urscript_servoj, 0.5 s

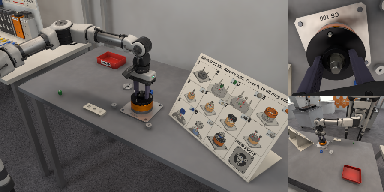R joints 2 99 94 81 -99 -88 -84, 671 -403 83, 0 0 -100, -1 100 0, 43. Torso joints 662. Base. Camera -76 -909 693, 69 46 -57, 55 -83 0
servoj([0.0407, 1.7229, 1.6336, 1.4195, -1.7330, -1.5332, -1.4582])
rq_move(155)
set_torso([0.662])
set_base([0.000, 0.000, 0.0000])

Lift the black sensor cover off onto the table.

servoj([0.0017, 1.8292, 1.5538, 1.4297, -1.8273, -1.6225, -1.4462])
rq_move(177)
set_base([0.000, 0.000, -0.0003])
